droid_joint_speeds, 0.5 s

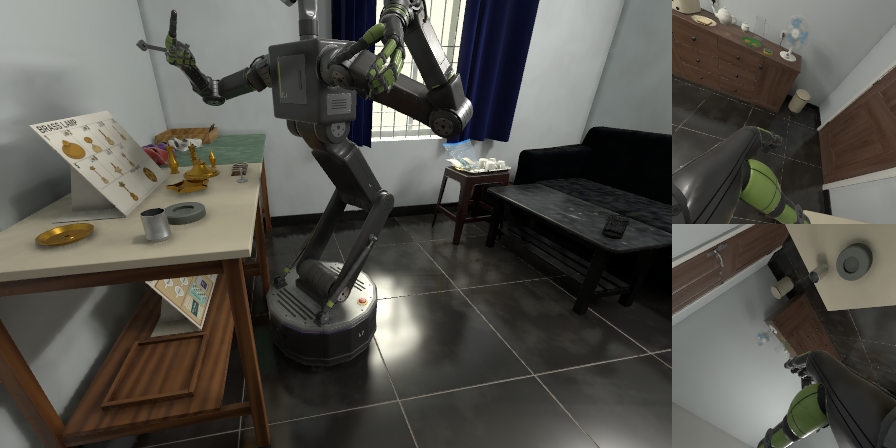R joints 53 62 -35 124 -48 34 -50, 409 -87 1262, 8 79 60, 30 56 -77, 96, tips 15 -12 123, 21 106 124, 4 106 125, -13 107 122, -28 104 102. L joints -40 55 103 141 83 -105 112, 252 462 1162, 75 -32 -57, -17 -94 30, 96, tips 15 12 123, 21 -106 124, 4 -106 125, -13 -107 122, -28 -104 102. Torso joints 416. Base. Camera 721 948 1142, -59 -69 -42, -76 65 -1

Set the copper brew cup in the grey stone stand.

[0.07, 0.27, -0.19, -0.18, 1.18, -0.76, 0.76, 0.00, 0.000, 0.000, 0.000, 0.000, 0.000, 0.000, 0.000, 0.000, 0.000, 0.000, 0.000, 0.000, 0.000, 0.000, 0.000, 0.00, 0.00, 0.00, 0.00, 0.00, 0.00, 0.00, 0.00, 0.000, 0.000, 0.000, 0.000, 0.000, 0.000, 0.000, 0.000, 0.000, 0.000, 0.000, 0.000, 0.000, 0.000, 0.000, 0.000, 0.000, 0.000, 0.000]
